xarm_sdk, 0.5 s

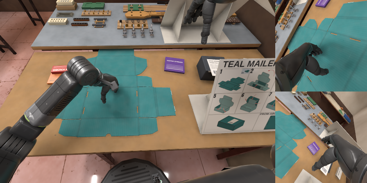R 464 -290 1086, 0 0 -100, 100 0 0, 96, tips 15 -12 123, 21 106 124, 4 106 125, -13 107 122, -28 104 102. L 461 26 805, -14 12 -98, -75 64 19, 66, tips 15 -4 125, 20 -84 126, 4 -87 125, -12 -89 122, -28 -91 109. Base. Head -12 50. Camera 107 -18 1318, 55 -14 -82, -21 -98 2
right.set_servo_cartesian([464.0, -289.6, 1086.0, -179.9, -0.1, 90.0])
right.set_gripper_position(850)
right.move_thumb(14.9, -12.0, 123.1)
right.move_index(21.1, 105.6, 124.2)
right.move_middle(3.9, 106.3, 125.3)
right.move_ring(-12.6, 106.7, 121.6)
right.move_little(-28.2, 104.3, 102.2)
left.set_servo_cartesian([461.2, 26.0, 804.7, 169.1, 0.1, -130.4])
left.set_gripper_position(585)
left.move_thumb(15.4, -4.4, 124.6)
left.move_index(20.2, -83.8, 125.7)
left.move_middle(3.9, -87.2, 125.1)
left.move_ring(-12.5, -89.1, 121.7)
left.move_little(-27.7, -91.0, 108.6)
base.move(0.0, 0.0, 0.0)
head.move(-12.4, 50.3)

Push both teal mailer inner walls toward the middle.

right.set_servo_cartesian([465.8, -289.4, 1085.7, -179.9, 0.0, 90.0])
left.set_servo_cartesian([460.4, -19.5, 835.0, 166.9, -0.1, -130.8])
left.set_gripper_position(628)
left.move_thumb(15.5, -4.5, 124.6)
left.move_index(21.1, -90.4, 125.2)
left.move_middle(3.8, -89.6, 125.8)
left.move_ring(-12.5, -89.3, 121.7)
left.move_little(-27.4, -90.5, 108.5)
